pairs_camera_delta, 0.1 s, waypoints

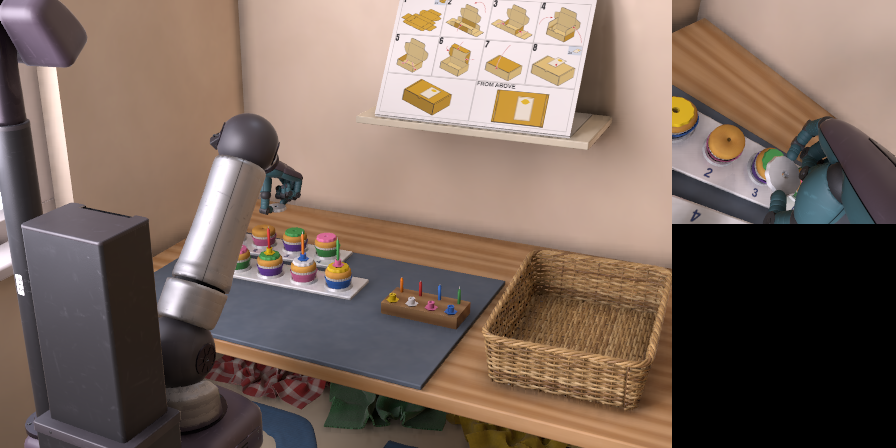R -128 -28 1999, 2 93 36, 52 -31 79, 22, tips 17 21 107, 17 72 107, 6 45 64, -10 42 58, -22 41 53. Camera 830, -2 -93 -37

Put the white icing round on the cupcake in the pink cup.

position x=-36 y=+2 z=+71 rotation rx=+0.3 ry=+0.0 rz=-0.1 grip=-14 thumb thumb_x=+0 thumb_y=+4 thumb_z=-1 index index_x=+1 index_y=-4 index_z=-1 middle middle_x=+0 middle_y=+0 middle_z=+0 ring ring_x=+1 ring_y=-1 ring_z=+1 little little_x=+1 little_y=+0 little_z=+0
